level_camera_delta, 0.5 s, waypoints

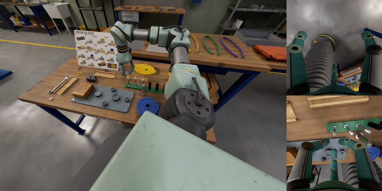R -115 402 541, 0 100 -1, 67 0 -75, 27, tips 0 -22 147, 18 11 147, -19 11 147. L -548 308 -219, 0 100 0, -93 0 37, 142, tips 0 82 147, 71 -41 147, -71 -41 147. Base. Head -58 50. Camera 1362, 0 77 64, 100 0 0

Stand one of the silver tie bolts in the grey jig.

R507522513500489500501t500500500i501500500m500500500 L500500500500500500500 B500500500 E501500
